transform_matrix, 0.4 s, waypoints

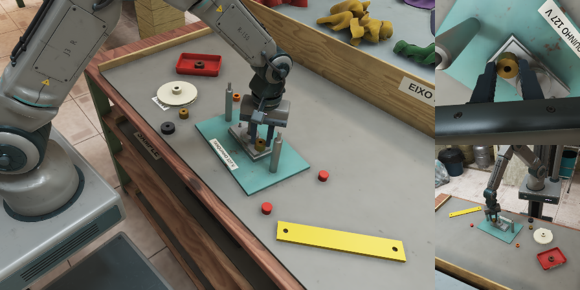R 524 -223 76, 0 0 -100, -52 85 0, 27. Base. Camera 15 -579 661, 50 51 -70, 71 -70 0
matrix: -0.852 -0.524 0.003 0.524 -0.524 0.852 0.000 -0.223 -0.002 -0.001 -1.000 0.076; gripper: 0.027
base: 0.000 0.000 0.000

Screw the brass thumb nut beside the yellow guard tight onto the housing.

matrix: -0.923 -0.386 0.003 0.524 -0.386 0.923 0.000 -0.223 -0.003 -0.001 -1.000 0.075; gripper: 0.042
